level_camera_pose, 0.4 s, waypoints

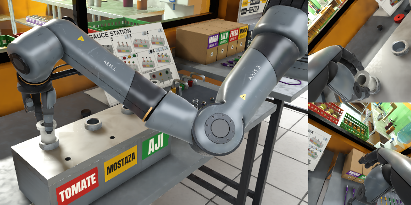R 347 77 1352, 0 100 -1, -49 1 87, 96, tips 17 -13 122, 29 106 123, 6 107 125, -18 107 121. L -243 356 634, -1 100 -1, 46 -1 -89, 37, tips 17 -19 124, 26 -72 125, 6 -71 125, -14 -43 57. Base. Camera 543, 1 43 90, 100 -3 0
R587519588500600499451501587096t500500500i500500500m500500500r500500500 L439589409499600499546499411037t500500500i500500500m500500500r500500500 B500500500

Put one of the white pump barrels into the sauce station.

R587519588500600499450501587096 L439596409500600500546500411023t501485498i500506499m500508498
